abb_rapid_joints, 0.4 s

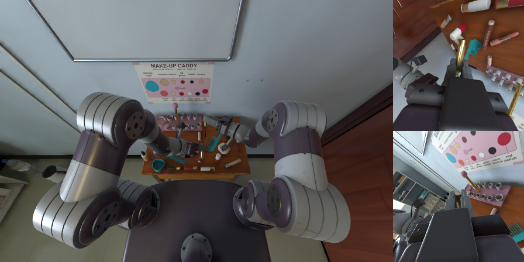R joints 10 -8 76 96 -67 -74 47, 429 -50 1005, 57 81 -16, 64 -56 -53, 15. L joints -18 -10 63 118 125 43 52, 319 -24 923, 31 -68 -66, 50 71 -50, 16. Torso joints 684. Base. Head 0 57. Camera 11 0 1546, 54 0 -84, 0 -100 0
T_ROB_R: MoveAbsJ [9.5,-8.4,76.2,96.5,-67.3,-74.5,47.3], vmax, fine, tool0;
T_ROB_R: g_MoveTo 15.3;
T_ROB_L: MoveAbsJ [-17.7,-10.3,62.9,117.7,124.6,42.6,52.4], vmax, fine, tool0;
T_ROB_L: g_MoveTo 15.6;
Set_torso [683.8];
Set_base [0.0,0.0,0.0];
Set_head [0.1,57.2];

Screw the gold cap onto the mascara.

T_ROB_R: MoveAbsJ [9.6,-0.9,71.5,96.1,-74.2,-82.1,54.4], vmax, fine, tool0;
T_ROB_R: g_MoveTo 1.0;
T_ROB_L: MoveAbsJ [-17.7,-10.3,62.9,117.7,124.5,42.6,52.5], vmax, fine, tool0;
T_ROB_L: g_MoveTo 1.0;
Set_head [0.2,57.1];
